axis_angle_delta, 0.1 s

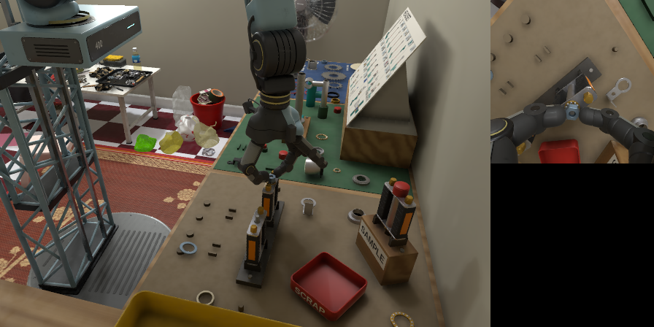R 613 -233 888, 0 0 -100, 78 63 0, 15, tips 0 -20 158, 30 124 157, 0 18 160, -30 124 157. Base. Camera 635 -916 1359, -10 84 -54, 99 12 0

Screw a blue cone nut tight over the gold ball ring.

position: 0.1 0.0 -0.1; rotation: 0.00 0.00 -1.00 7.0; gripper: 1.0; thumb: 0.0 0.2 -0.2; index: 0.0 -0.6 0.5; middle: 0.0 -0.4 -0.3; ring: 0.0 -0.3 0.3
base: 0.0 0.0 0.0
